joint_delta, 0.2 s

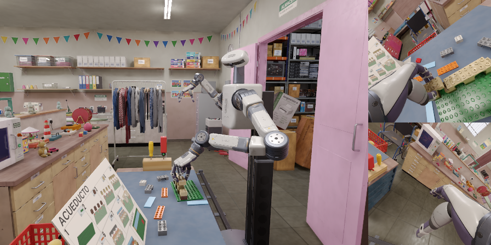R joints -44 73 89 122 92 -98 15, 339 -477 451, 0 0 -100, 100 0 0, 96, tips 15 -12 123, 21 106 124, 4 106 125, -13 107 122, -28 104 102. L joints -15 58 -5 126 26 -65 48, 430 360 107, 1 0 -100, -98 -18 -1, 26, tips 15 -26 124, 24 -67 125, 6 -68 125, -10 -42 56, -22 -41 51. Torso joints 801. Base. Camera 491 1399 522, -7 -99 -13, -100 7 0

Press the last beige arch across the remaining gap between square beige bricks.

L485491495488483524495485t501482495i499509498m500508497r499500501l501501501 B500500500
